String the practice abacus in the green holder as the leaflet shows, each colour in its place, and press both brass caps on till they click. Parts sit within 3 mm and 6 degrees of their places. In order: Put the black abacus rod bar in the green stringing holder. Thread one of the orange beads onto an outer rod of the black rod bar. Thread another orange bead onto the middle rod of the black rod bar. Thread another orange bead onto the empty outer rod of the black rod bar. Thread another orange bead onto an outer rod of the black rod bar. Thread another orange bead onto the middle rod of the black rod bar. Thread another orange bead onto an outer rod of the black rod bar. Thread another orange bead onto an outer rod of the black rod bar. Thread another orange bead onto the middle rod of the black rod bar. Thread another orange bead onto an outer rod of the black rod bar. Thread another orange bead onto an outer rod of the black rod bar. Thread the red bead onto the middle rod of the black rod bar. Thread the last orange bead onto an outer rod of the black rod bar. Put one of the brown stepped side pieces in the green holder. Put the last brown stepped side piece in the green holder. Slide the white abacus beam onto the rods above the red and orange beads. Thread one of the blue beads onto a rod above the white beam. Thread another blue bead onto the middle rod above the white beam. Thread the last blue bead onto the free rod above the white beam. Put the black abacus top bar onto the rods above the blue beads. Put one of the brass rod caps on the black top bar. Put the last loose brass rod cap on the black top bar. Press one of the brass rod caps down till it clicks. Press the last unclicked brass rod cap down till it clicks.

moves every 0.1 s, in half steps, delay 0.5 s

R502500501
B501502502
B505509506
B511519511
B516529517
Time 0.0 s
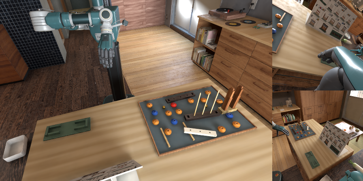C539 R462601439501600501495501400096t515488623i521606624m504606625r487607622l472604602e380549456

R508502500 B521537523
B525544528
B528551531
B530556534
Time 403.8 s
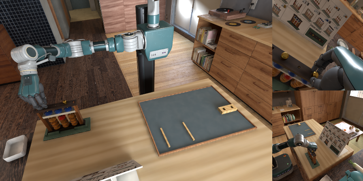C539 R392614370500600501522500402013t515532624i524560625m507561625r490543556l478541551e404593467

R501490502r500500502l500500502
R501476502t500499500r500500502
R501466502l501500502
R499464502r500500502
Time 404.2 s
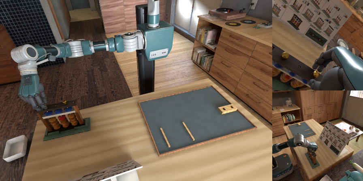C539 R392614370500600501522500402026t515527624i524567625m507568625r490541559l479540554e404593467

R499472502r500500502l500500502
R501486502r500500502l500500502
Rr500500502
hold
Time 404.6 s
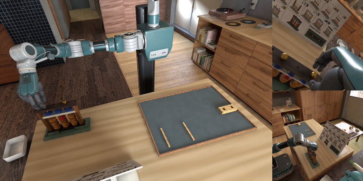C539 R392611370500600500522500402027t515526624i524568625m507568625r490540563l478540557e405593466

hold
Rt504502501i500505501m500501500
Rt528515497i502524500m500512503r500499505l500500501
Rt547534485i503548492m500542502r498509534l499500516
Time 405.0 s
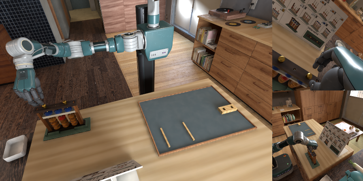C539 R392607370500600501522500402028t515525624i524568625m507568625r490540566l478539559e405593463

Rt546552468i503562478m499570487r494551554l492521540
Rt521559457i501547476m498566477r493595532l483565536
Rt496548462m498544474r495590502l481579510
Rt486528478i499508493r498556478l487557490
Rt492509493i498499501m499505495r499519485l497521489
Rt497494505i494479516m499479515r500498501
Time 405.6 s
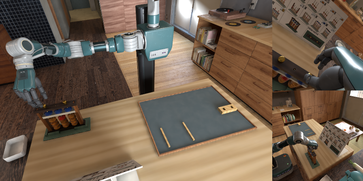C539 R392607370500600501522500402034t542538622i526592625m507583629r490539576l478539563e405593463

Rt494479512i490447526m499431521r502452519l502481511
Rt484466512i493421520m501400490r506410500l511440507
Rt472457503i497429506m502419459r507411462l516425478
Rt471462497i501458497m503459452r504448451l514445461
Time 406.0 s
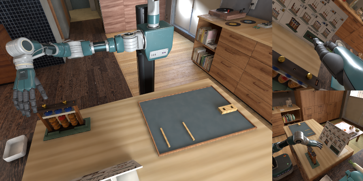C539 R392607370500600501522501402030t561600576i527639602m505652604r483637606l460613593e405593463

Rt480476494i501486497l508480462
Rt489488497i500499500r501498491l503498483
Rt492495495i500502501r500500494l501501494
R502504501t494496495m500500499
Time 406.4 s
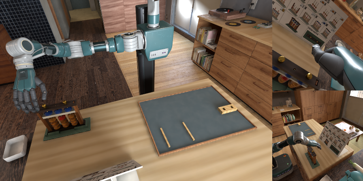C539 R392607370500600501522501402000t551583587i517591628m503584623r486592620l464593603e405593463

R502514501498500501500t498499497i500499500
R502518501t499499498i500501500
R501516502
R502512501t499500498
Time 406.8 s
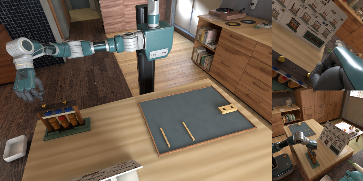C539 R392607370500600501522500402000t529550586i518542623m506543575r490540571l477538562e405593463

R502512501t499501498
R501510504i499502501
R501512504t499501499i499502501e498506501
R501516502e498506501
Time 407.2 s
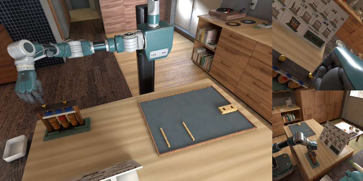C539 R392610369500600500522500402000t523544583i518547624m506543574r490540567l478539560e405593465

R499520502i499504501e499504502
R499522502i499503501e499502502
hold
R499516502
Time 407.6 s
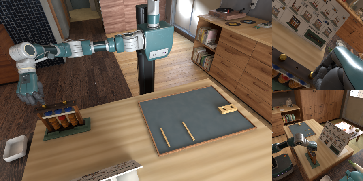C539 R392612369500600499522499403000t522543581i518545624m506543574r490540567l478539560e405593466

R499508502i499505502
R499498502
R501488502i499507502
R501478502
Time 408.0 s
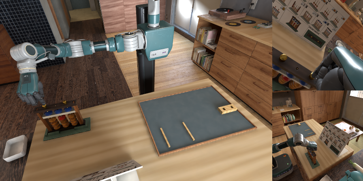C539 R392612369500600498522498403000t521543580i518545623m506543574r490540567l478539560e405593466

R503470503i500502501
R504476505i500497499
R503488503
hold
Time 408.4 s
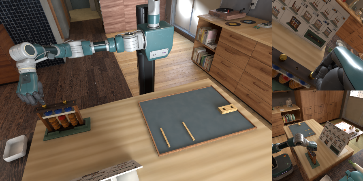C539 R392612369501600499522499403000t521544580i517546624m506543574r490540567l478539560e405593465

Ri500499500
hold
Rt500501502i500502501m500500501
Rt499498518i499517504m500501512
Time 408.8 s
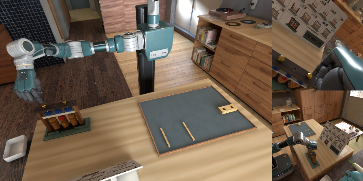C539 R392607370500600500522500402000t521544580i517550625m506543574r490540567l478539560e405593464

Rt497481538i501535504m499514534
R501498504t495458540i503547500m499537546l501500500
Rt495448525i506538498m500558537
Rt497462507i504524496m501544517
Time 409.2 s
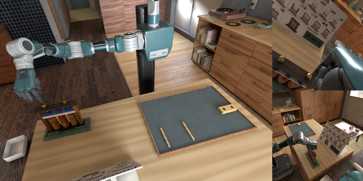C539 R392607369500600500522500402000t521544580i517548625m506543574r490540567l478539560e405593463

Rt499480498i504515496m501529502
Rm501512499
hold
hold
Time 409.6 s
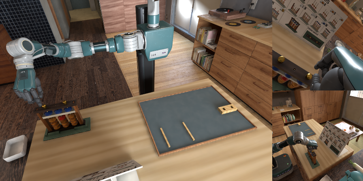C539 R392607369500600500522500402023t518528616i518577629m505555608r490540567l478539560e405593463

hold
R505510503t500506501i500495501m500498500
R507522502t500512501i500489501m500492500
R505524503t500516501i500485501m500487500
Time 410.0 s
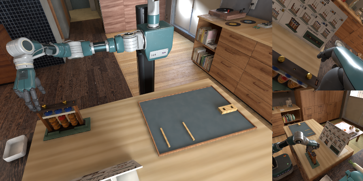C539 R392607370500600500522500402096t515489623i523605624m506604625r490540567l478539560e405593463

R502520501t500514500i500487500m500487500
R502518501t500513500i500488500m500488500
R503516503t500514500i500488500m500488500
R503510503t500514500i500488500m500488500
Rt500512500i500488500m500488500
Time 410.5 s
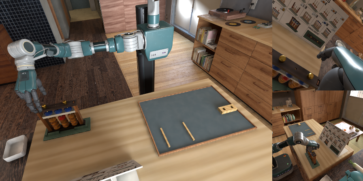C539 R392609370500600500522500402093t515494624i523600625m506604625r490540567l478539560e405593465

Rt500509500i500489500m500488500
Rt500501500i500495500m500489500
Rt500501500i500496500m500495500
Rt500498500i500499500m500501500
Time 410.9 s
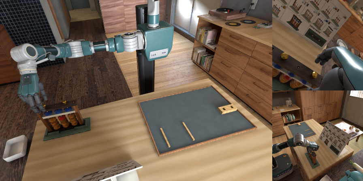C539 R392614370500600500522500402059t515511624i523583625m506587625r490540567l478539560e404593467

Rt500506499i500496499m500499499r500500499l501500499
Rt500501500i500498500m500498500
Rt500504500i500496500m500496500
Rt500503501i500497501m500496501
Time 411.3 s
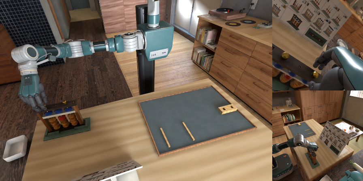C539 R392614370500600500522500402033t515523624i523570625m506572625r490540567l478539560e404593467

Ri500496500m500496500
Rt500504500i500495500m500495500
Rt500505500i500494500m500495500
Rt500505500i500495500m500495500
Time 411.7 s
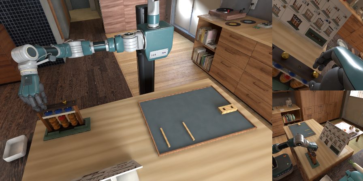C539 R392614370500600500522500402028t515525624i523567625m506570625r490540566l479539559e404593467

Rt500504500i500494500m500495500
Rt500505500i500494500m500495500
Rt500505500i500494500m500495500
Rt500504499i500498499m500499499
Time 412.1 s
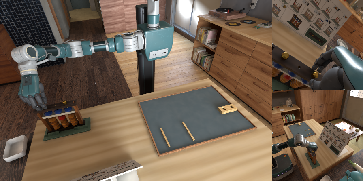C539 R392614370500600500522500402021t515528625i523563625m506565625r490540566l479539559e404593467

Rt500508497i499497498m500497498r500500499l500500499
Rt501512495i499496497m500496497r500500497l500500497
Rm500495497l501500497
Rt501511497i499494498m500493498r500500497
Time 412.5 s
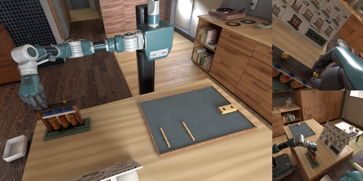C539 R392614370500600500522500402010t515533625i524557626m506560626r490540566l479539559e404593467

Rr500500497l501501498
Rl500500498
Rm499493497r500500497l500500498
Rr500501497l500500498
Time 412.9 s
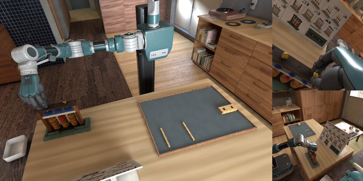C539 R392614370500600500522500402008t515535624i524556625m506559625r490540565l479539558e404593467

hold
Rm500494497r500501498l500501498
hold
R501494502
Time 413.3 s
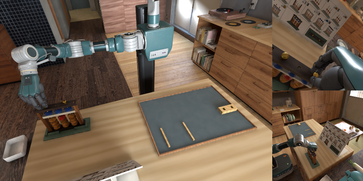C539 R392614370500600500522500402007t516535624i524555625m507559626r490540561l479540555e404593467

R501490502r500501499l500501499
R501490502
R503490503
Rr500501499
hold
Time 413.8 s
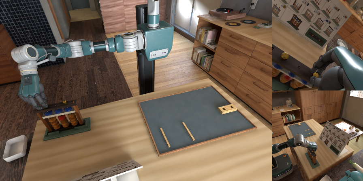C539 R392614370500600500522500402007t516535624i524555625m506559625r490541558l478540552e404593467

hold
R501500502
R501504502
R501504504
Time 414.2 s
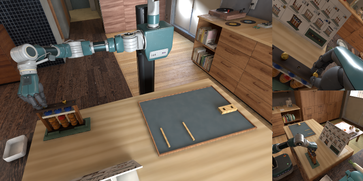C539 R392613369500600500522500402007t516535624i524555625m506559625r490542557l478541551e404593467

hold
hold
hold
Rt500509497i499496499m500495498
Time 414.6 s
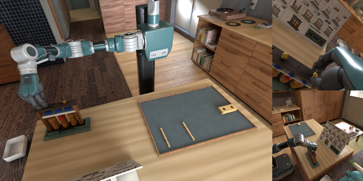C539 R392614369500600500522500402007t516535624i524555625m506559625r490542556l478541551e404593467

Rt500503499i500499499m500498499
Rt500499500i500501500m500501500
Rt500499500i500502500m500501500
Rt500498500i500502500m500502500
Rt500498500i500502500m500502500
Rt500495500i500507500m500506500r500499501l500499501
Rt500490500i501515500m500512500r500497503l500499504
Rt499486500i499521499m500517499r500498506l500499503
Rt499483500i499519500m500517500l501499506
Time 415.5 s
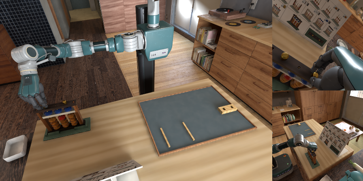C539 R392614370500600500522500402011t516533625i525556625m507561626r490542556l478541551e404593467

Ri499512500m500511500r500500503
Rr500500502l501499504
Rt500497500m500501500r500500502l500500502
Rr500500502
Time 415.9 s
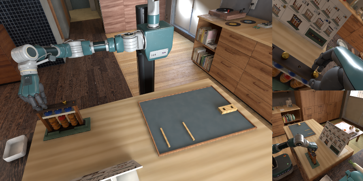C539 R392614370500600500522500402027t516526625i525567625m507570626r490540558l478540553e404593467

R502496501r500500502
R502484501r500500502
R501470504
R495452512
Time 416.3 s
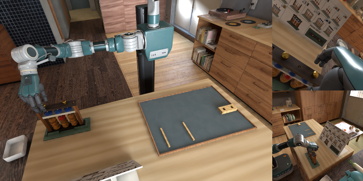C539 R392614370500600500522500402057t515511625i524583625m507583625r490540563l479539559e404593467

R490438524
R480432541
R470434556
R464444564
R467456561
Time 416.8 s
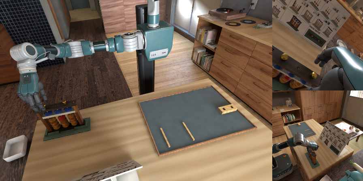C539 R392611370500600500522500402057t515511625i524583625m507583625r490540566l478539559e405593466

R474472549
R482484534
R491494519
hold
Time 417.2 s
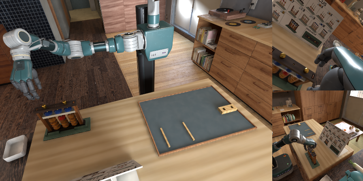C539 R388598377500600500522499402057t515511625i524583625m507583625r490540566l478539559e405593464

hold
hold
hold
hold
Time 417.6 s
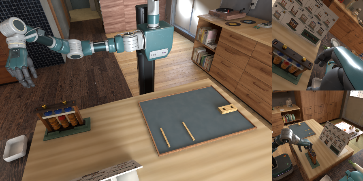C539 R382592386500600499522499402057t515511625i524583625m507583625r490540566l478539559e405593466

R504498501
hold
R504500501
R502500501
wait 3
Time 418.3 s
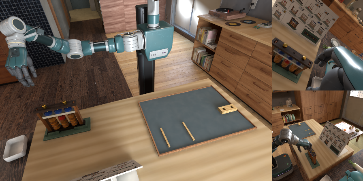C539 R381592387500600500522500402057t515511625i524583625m507583625r490540566l478539559e405593466

hold
hold
hold
hold
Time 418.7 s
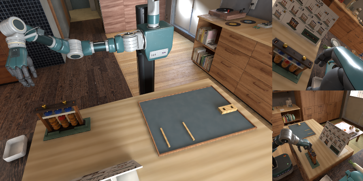C539 R382592387500600500522500402057t515511625i524583625m507583625r490540566l478539559e405593466

hold
hold
hold
hold
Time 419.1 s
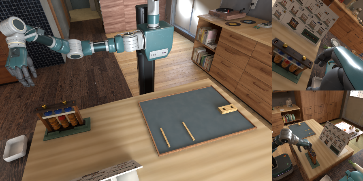C539 R382592387500600500522500402057t515511625i524583625m507583625r490540566l478539559e405593466

hold
hold
hold
hold
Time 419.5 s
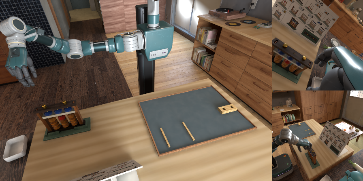C539 R382592387500600500522500402057t515511625i524583625m507583625r490540566l478539559e405593466

done
